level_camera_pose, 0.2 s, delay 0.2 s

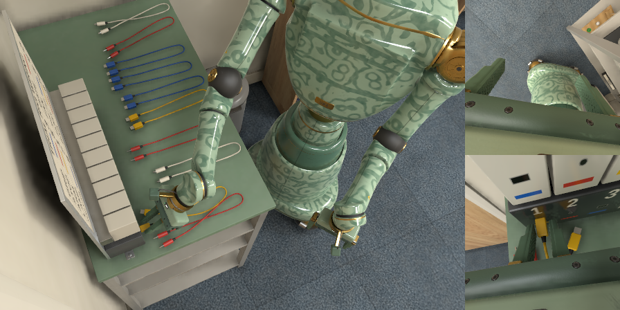R -143 1152 347, -65 70 -30, -42 0 91, 22. L 386 1251 358, 0 100 0, -87 0 50, 110. Base. Camera 2041, 7 89 44, 100 -8 0
R464788337435570470458500591022 L596813340500600500413500550110 B500500500

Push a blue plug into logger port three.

R466785338435570470458500591022 L597813340
